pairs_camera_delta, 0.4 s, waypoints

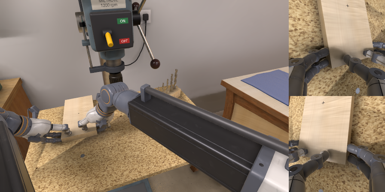R -206 125 651, -49 53 69, 83 4 56, 33, tips 0 -23 145, 12 27 147, -12 27 147. L -305 146 625, 36 36 86, 89 -42 -20, 26, tips 0 21 146, 12 -23 148, -12 -23 148. Camera 1401, -2 -82 -57

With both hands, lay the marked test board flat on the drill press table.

R: position x=+12 y=+35 z=-40 rotation rx=-0.2 ry=-0.4 rz=-0.4 grip=-15 thumb thumb_x=+0 thumb_y=+4 thumb_z=-1 index index_x=+0 index_y=-6 index_z=-1 middle middle_x=+0 middle_y=-6 middle_z=-1 | L: position x=+20 y=+29 z=-39 rotation rx=-0.1 ry=+0.4 rz=-0.1 grip=-14 thumb thumb_x=+0 thumb_y=-1 thumb_z=+0 index index_x=+0 index_y=+7 index_z=-2 middle middle_x=+0 middle_y=+6 middle_z=-2
